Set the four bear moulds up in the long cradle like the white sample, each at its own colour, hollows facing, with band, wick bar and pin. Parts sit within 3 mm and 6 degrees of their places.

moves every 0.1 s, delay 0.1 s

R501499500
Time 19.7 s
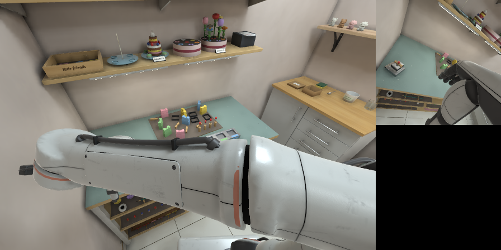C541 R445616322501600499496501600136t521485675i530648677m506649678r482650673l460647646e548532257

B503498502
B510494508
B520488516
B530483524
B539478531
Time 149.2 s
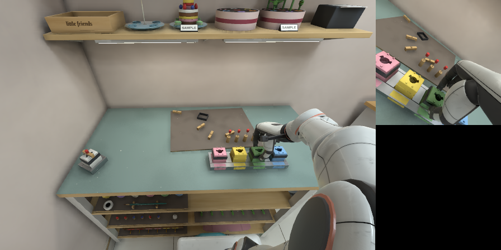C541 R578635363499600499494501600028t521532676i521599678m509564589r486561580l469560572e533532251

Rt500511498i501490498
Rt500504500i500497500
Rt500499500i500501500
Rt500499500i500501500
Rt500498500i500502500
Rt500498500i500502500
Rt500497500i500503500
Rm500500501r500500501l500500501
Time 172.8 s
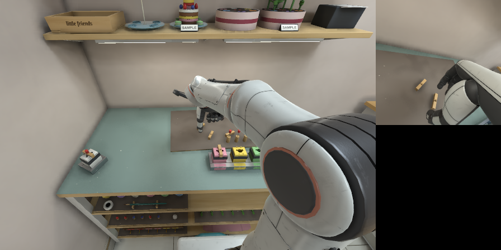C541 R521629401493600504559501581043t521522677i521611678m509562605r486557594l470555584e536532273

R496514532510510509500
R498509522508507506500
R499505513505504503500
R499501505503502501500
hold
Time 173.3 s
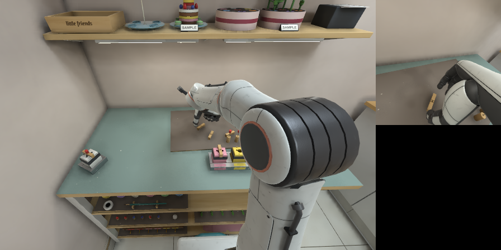C541 R518636416481596519571501570043t521522677i521611678m509562605r486557594l470555584e533535285

hold
R501499499
hold
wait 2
R501498499
hold
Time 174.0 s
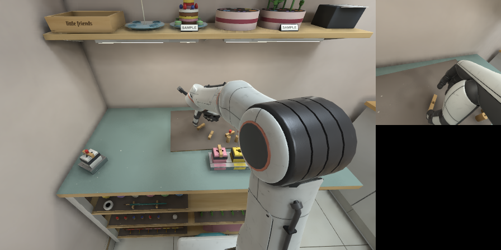C541 R518636417481596520572500569043t521522677i521611678m509562605r486557594l470555584e533535285

hold
hold
R501502499
R502506499
R502513499500499501500
R501517499
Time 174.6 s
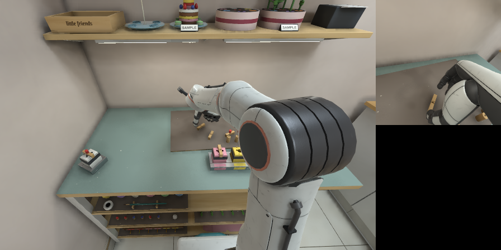C541 R519637417481596520572500569043t521522677i521611678m509562605r486557594l470555584e533535285

R501518499
R501516499t500504500i500497500
R501512499t500506500i500494500
R500507499
Rt500505500i500494500
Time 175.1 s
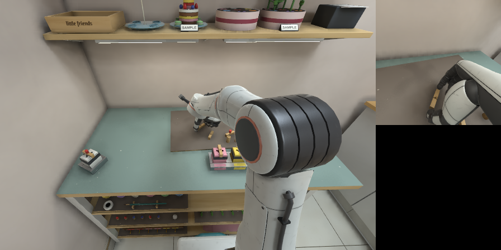C541 R519646417480596520571500570039t521525677i521608678m509562605r486557594l470555584e533536289

Ri500494500
R501502500500500499500t500505500
hold
Rt500504499i500497499
Rt501509499i501492499m500500497r500501497l500500498
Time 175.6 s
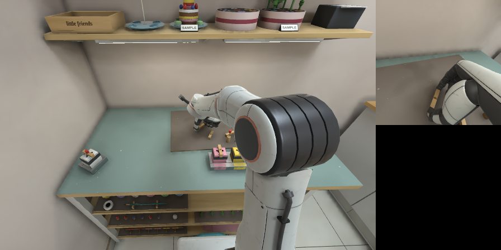C541 R519647417480596519571501570034t521527677i521602678m509562605r486557594l470555584e532536289

Rt501514498i501488498m500499495r500500496l501500496
Ri501488498r500500496
R501501500t501515498i501488498m500500495r500500496l501501496
R501497500m500500495r500500496l501501496
R501490499r500501496
R503477495501497500500m500500496r500501496l500501497
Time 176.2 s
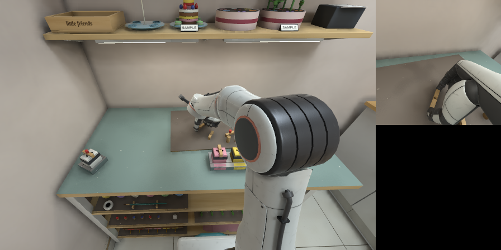C541 R519646417480596519571501570031t521528677i522600678m509561598r486557588l470556579e533536289

R507468490500495500500m500500496r500501496l500501497
R515465482500491499500
R520468476500488499500t500512498i501489498m500501496r500501497l500501497
R521472473500487499500r499501497
R519478474499488499500r499502498l500501498
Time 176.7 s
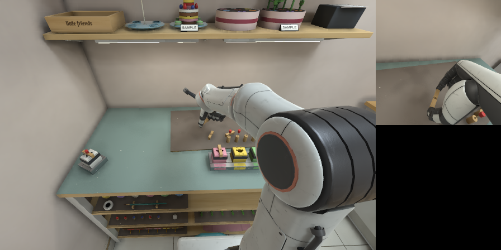C541 R525631410479596517562499579031t521528677i521600678m509561592r486558582l470558574e537532274

R518484475499489500500t501511498m500502498r499502498l500501499
R517487476499489500500i501490498r500502499
R517489477499489499500r500502499
R516491477499490499500
R516494477499490500500t501512498i502488497
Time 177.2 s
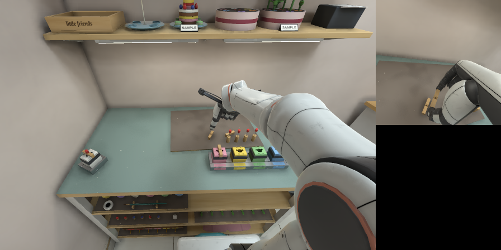C541 R534622396477596512543499590033t521528676i521601678m509564589r486560580l469559572e539531258

R516495477499490500500t501513498i502487497
R516496477499490499500t501514498
R516498476499489499500
R518501475499489500500
R519503473499489500500
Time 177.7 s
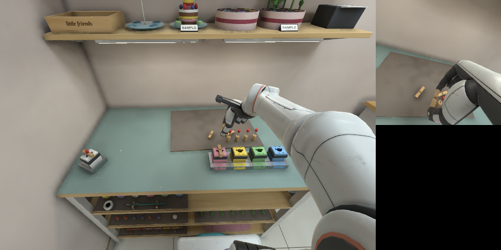C541 R543620384476597507525499597032t521529676i521600678m509564589r486561579l469559572e537532248

R520505472499489500500
R520507472499488501500
R520510472499489501500
R519511474499490501500
R514509480499492501500
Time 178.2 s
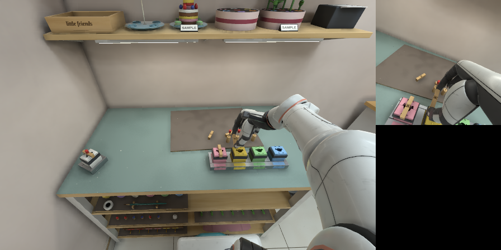C541 R553623369473596503505498600032t521529676i521600678m509564589r486561579l469559572e531533244

R509507487499495501500
R505504494
hold
hold
hold
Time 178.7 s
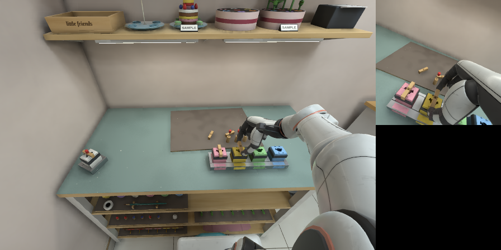C541 R558626363472596501497498600032t521529676i521600678m509564589r486561579l469559572e530533246

hold
hold
R500501500
hold
hold
hold
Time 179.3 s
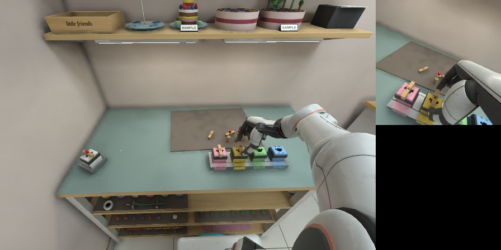C541 R557626363472596500497499600032t521529676i521600678m509564589r486561579l469559572e531533246

R501503499499499500500
R502506499498498500500
R502508500
R501508500
R500507500
R500504500
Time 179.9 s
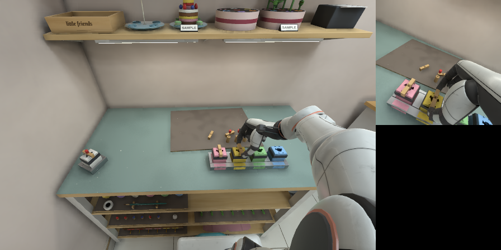C541 R558629362472596498495501600032t521529676i521600678m509564589r486561579l469559572e532532249

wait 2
Rt501510499i501490499
Rt500503500i500497500
Rt500499500i500501500
Rt500499500
Rt500498500i500502500
Rt500498500i500502500
Rt500496500i500506500m500499503r500499502l500499502
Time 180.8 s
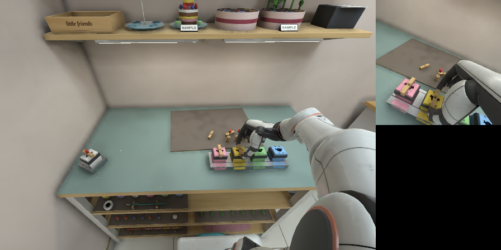C541 R558630363472596498495501600036t521526677i521603678m509564589r486561579l469559572e532532249

Rt500497500m500499508r500500505
Rt500499500m500497511r500498505l501497507
Rm500498510r500497509l501499504
Ri500501500m500500508l501498508
R500496500m500501505r500501505
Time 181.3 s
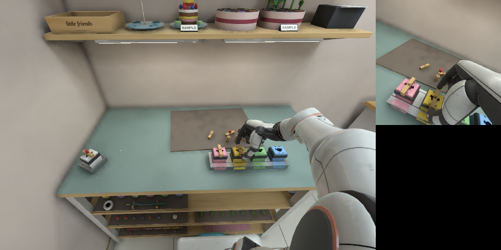C541 R558630363472596498495501600040t521524677i521608678m509561601r486558588l469557578e532532249

R500491499m500501503r500500503l501499505
R500484499r500500503
R500480501t500498500i500502500m500500501l501500502
R496476505500502499500r500499502
R492474510500504497500
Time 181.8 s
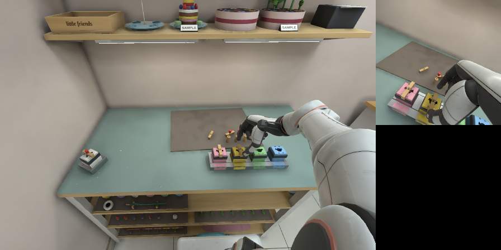C541 R558623363472596498495501600042t521523677i521610678m509562605r486558593l470556584e531532247

R487476516500507495500
R484483522500509494500
R483490524500510494500
R483495524500509495500
R484501523500509496500
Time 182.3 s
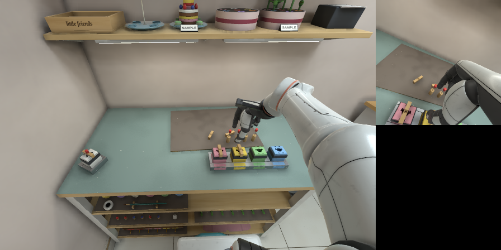C541 R550614373481598500511502599043t521522677i521611678m509562605r486557594l470556585e533533242

R485505522501509496500
R485510522501509496500
R485512521500508496500
R485516521500508497500
R484519521500508497500
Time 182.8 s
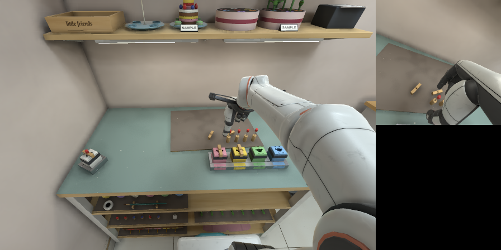C541 R542619385490599502527501596043t521522677i521611678m509562605r486557594l470556585e538532249

R483522521500507496500
R483523521500507496500
R482524520499508496500
R482524519499507496500
R486519514499505497500
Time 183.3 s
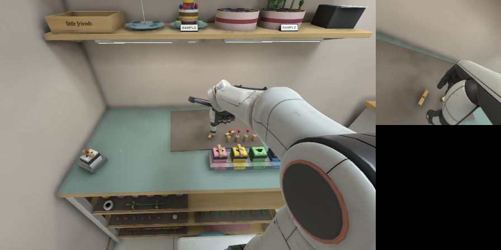C541 R533631397497600500540501591043t521522677i521611678m509562605r486557594l470556585e539531265

R491512509500503499500
R496505504
hold
R501499499500500500500
hold
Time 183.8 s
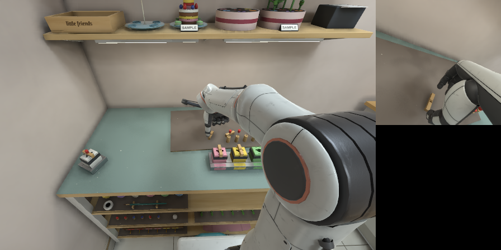C541 R530636400500600499544501590043t521522677i521611678m509562605r486557594l470556585e537532274

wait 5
R500499499
hold
hold
R501499499
R501502499
R502507499501500500500
R502514499
R502521499
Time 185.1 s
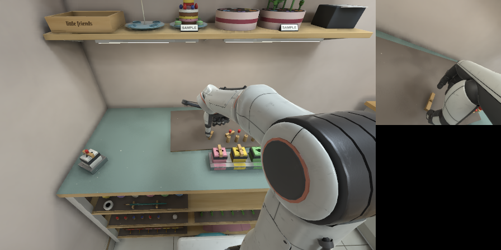C541 R530637400500600500544500590043t521522677i521611678m509562605r486557594l470556585e537532274

R501521500t500507500i500494500
R501515500i500490500
R500508499i500495500
R500503499t500505500i500495500
Rt500502500
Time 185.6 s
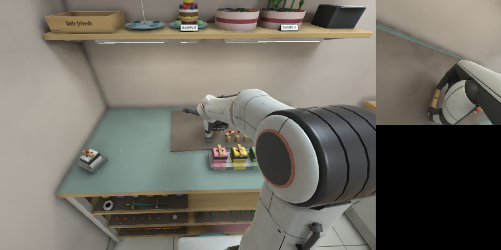C541 R531646400500600500544500590034t521528677i521604678m509562605r486557594l470556585e536533278

Rt501507499i501492499m500500497r500501497l500500497
Rt501511498i501488498m500499495r500500496l501500496
Rt501512498i501488498r500500496
Rt501514498i501487498m500500495r500500496l501501496
Rm500500495r500500496l501501496
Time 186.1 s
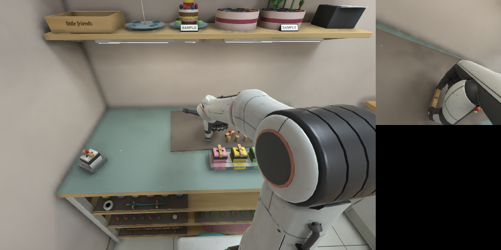C541 R531647400500600500544500590031t521530677i521602678m509561601r486557590l470556581e536533278

Rr500500496
R501497499m500500496r500501496l500501497
R501492499m500500496r499501496l500500497
R502482499t501511498i501490498m500500496r499501496l500501497
R504469497500498499500t501510498m500501496r499501496l500501497
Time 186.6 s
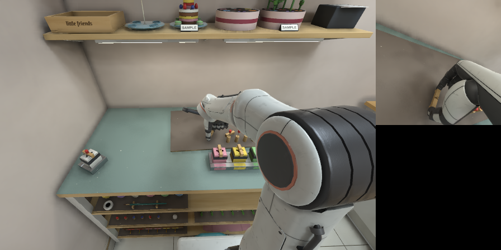C541 R531644400500600500544500590031t521530677i521602678m509561593r486558584l470557576e536533277

R511461491500496499500
R521459483500493500500t501512498i502488498m500502498r500502498l500501498
R529463478500491500500t501513498i502487498m500502498
R530471476499491500500r500502499l500501499
R530479476499491500500t501514498r499502499
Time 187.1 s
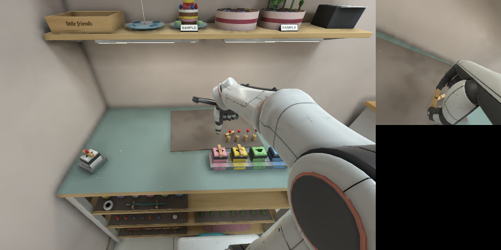C541 R540625393501600501533499594032t521530677i522602678m509564589r486559580l469559573e539531262

R530483477499491500500
R529488477499491500500
R529491477499491499500
R529495476499491499500
R529498477499491500500t501512498
